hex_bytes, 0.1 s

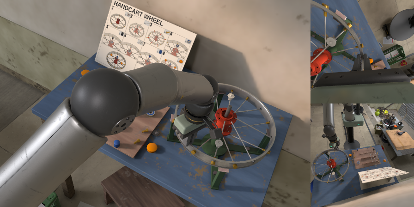R 166 762 530, 0 100 0, -83 0 -56, 7. Camera 916, 6 75 66, 100 -9 0

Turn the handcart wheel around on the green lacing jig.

8797FC8017EB7F9741FFF
